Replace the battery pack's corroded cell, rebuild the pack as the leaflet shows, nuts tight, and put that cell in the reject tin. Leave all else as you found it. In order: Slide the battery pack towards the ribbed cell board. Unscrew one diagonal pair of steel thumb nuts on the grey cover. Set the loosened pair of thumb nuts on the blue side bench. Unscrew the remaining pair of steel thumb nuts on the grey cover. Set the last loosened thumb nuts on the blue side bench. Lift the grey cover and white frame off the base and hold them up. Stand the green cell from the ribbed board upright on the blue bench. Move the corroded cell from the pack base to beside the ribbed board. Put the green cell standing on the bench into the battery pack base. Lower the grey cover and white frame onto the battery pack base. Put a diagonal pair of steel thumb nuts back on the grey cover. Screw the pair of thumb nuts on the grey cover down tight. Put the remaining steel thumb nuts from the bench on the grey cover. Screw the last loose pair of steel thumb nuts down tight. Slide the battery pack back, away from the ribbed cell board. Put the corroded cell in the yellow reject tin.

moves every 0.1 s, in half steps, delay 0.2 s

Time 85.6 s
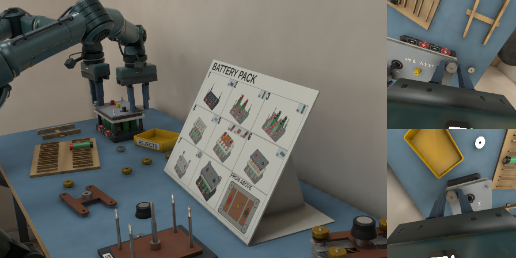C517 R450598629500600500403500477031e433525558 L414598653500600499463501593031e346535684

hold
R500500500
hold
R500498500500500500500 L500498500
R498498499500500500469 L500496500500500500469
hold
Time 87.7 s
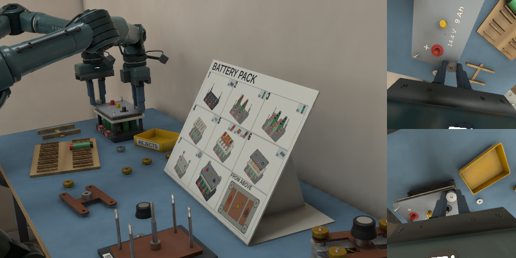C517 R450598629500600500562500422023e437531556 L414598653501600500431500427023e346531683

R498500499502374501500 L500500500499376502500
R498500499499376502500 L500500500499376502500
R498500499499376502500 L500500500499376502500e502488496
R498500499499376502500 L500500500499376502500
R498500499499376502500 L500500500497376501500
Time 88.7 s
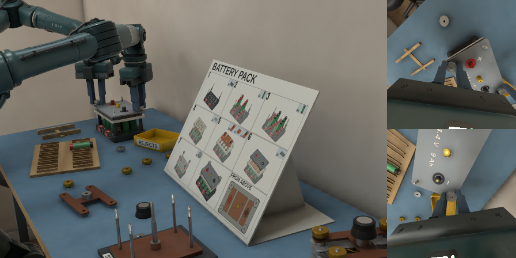C517 R449598629500600500523500597023e439537555 L414598653501600499600499490023e346525681

R500500500500390500500 L500500500500390500500e503482493
R499500502500410500500 L500500500500410500500
R499500502500436500500 L500500500499434502500
R499500502500456500510 L500500500499456502510
R499500502500476500508 L500500500500476500508
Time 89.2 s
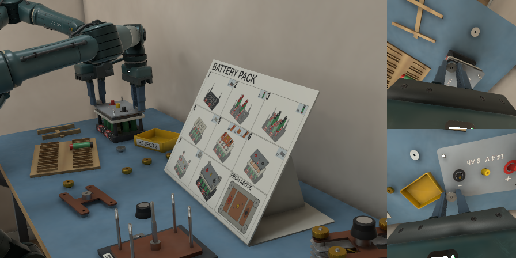C517 R450598629500600500439500579023e439538555 L414598653501600500570500571023e347522680

R500500500
hold
R501500498500508500500 L500500500499510502500
R500500500500550500500 L500502500499550502500
R500500500500596500500 L500502500500594500500
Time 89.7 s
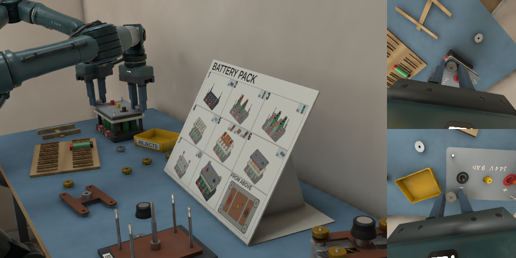C517 R449598629500600500432500574031e439538555 L414597653501600499564500577031e347522680

R500500500500618500500 L500500500501618498500
R500500500500622500500 L498498499501624498500e498510504
R500500500500624500500 L500500500501624498500
R500500500500626500500 L500500500500624500500
R500500500500624500500 L500500500500624500500
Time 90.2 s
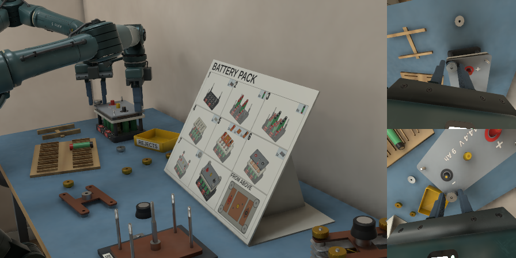C517 R449598629500600500513500599031e439537555 L414598653501600500600499500031e346525681

R500500500500624500500e496486503 L500500500498624499500e498508504
R500500500500624500500 L500500500499624497500
R500500500500624500500 L500500500501624498500
R500500500500624500500 L500500500501624498500
R500500500500624500500 L500500500500624500500e499506502
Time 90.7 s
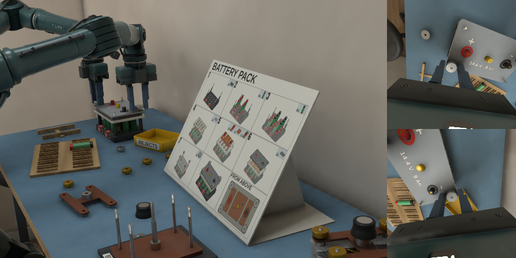C517 R449598629500600501595500532031e439534555 L414598653501600499545499410031e346528682

R500500500500624500500 L499500502500624500500
R500500500500624500500 L500500500501624498500
R500500500500624500500e493482506 L500500500501624498500
R500500500500624500500 L500500500500624500500
R500498500500624500500 L500500500500624500500e499506502
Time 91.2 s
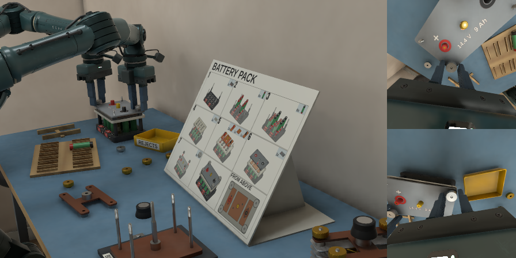C517 R449598629500600501562501421031e437531555 L414598653500600500431500428031e346531683

R500500500500622500500 L500500500500624500500
R500500500500624500500 L500500500500624500500
R500500500500624500500 L500500500498624499500e499506502
R500500500499624502500 L500500500499624497500
R500500500499624502500 L500500500501624498500
